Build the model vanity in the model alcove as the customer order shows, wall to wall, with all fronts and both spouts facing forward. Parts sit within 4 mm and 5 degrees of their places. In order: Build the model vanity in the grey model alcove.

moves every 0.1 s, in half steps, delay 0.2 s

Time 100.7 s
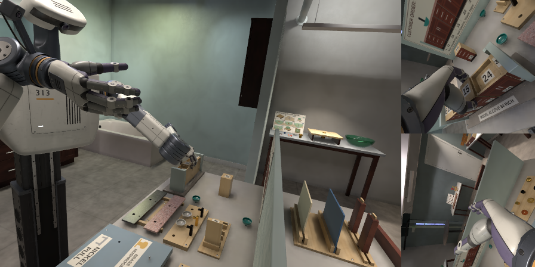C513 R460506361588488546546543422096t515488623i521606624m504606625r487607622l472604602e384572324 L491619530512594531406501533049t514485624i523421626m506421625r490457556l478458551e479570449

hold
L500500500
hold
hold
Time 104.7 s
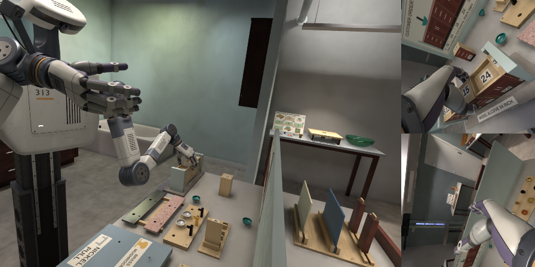C513 R460506361588488546546543422096t515488623i521606624m504606625r487607622l472604602e384572324 L491620530512594531406501533065t515493624i524413626m506413625r490460566l479461559e436606458

hold
hold
hold
hold
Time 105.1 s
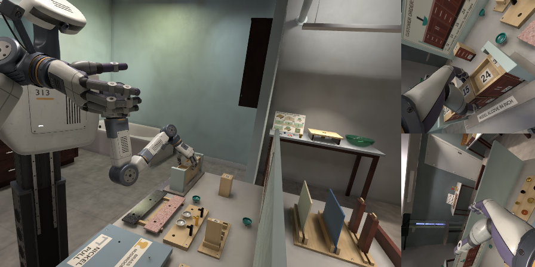C513 R460506361588488546546543422096t515488623i521606624m504606625r487607622l472604602e384572324 L491620530512594531406501533065t515493624i524413626m506413625r490460566l479461559e424610466

hold
L497472497
L496444487498500501500t500504500i500496500m500495500
L503428466494500502500
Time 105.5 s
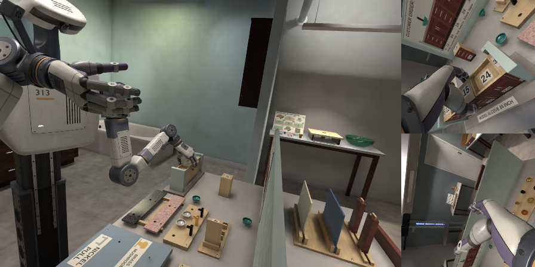C513 R460506361588488546546543422096t515488623i521606624m504606625r487607622l472604602e384572324 L491620529512594531406501533065t515493624i524413626m506413625r490460566l479461559e424610466

L511430441492500502500t500504500
L518452416491500505500m500499500
L524474400489500505500e507494457
L526490393489500505500e475502472
